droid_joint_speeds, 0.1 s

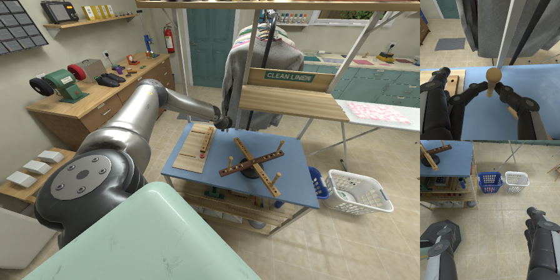R joints 72 134 -85 118 -38 31 146, 308 -574 1181, 63 27 -73, 49 -86 11, 126, tips 0 -75 145, 23 74 147, 0 74 147, -23 74 147. L joints 89 52 -124 82 -21 -35 -138, 738 458 1018, 73 29 -62, 36 -93 -1, 8, tips 0 16 144, 23 -78 145, 0 -10 146, -23 -84 143. Torso joints 886. Base. Head 42 46. Camera 113 53 1614, 52 47 -72, 67 -74 0

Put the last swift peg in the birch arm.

[0.00, 0.00, 0.00, 0.00, 0.00, 0.00, 0.00, 0.00, 0.000, 0.000, 0.000, 0.000, 0.000, 0.000, 0.000, 0.000, 0.000, 0.000, 0.000, 0.000, 0.03, -0.17, 0.10, 0.29, -0.15, -0.20, 0.03, 1.00, 0.000, 0.000, 0.000, 0.000, 0.000, 0.000, 0.000, 0.000, 0.000, 0.000, 0.000, 0.000, 0.000, 0.000, 0.000, 0.00, 0.00, 0.00]
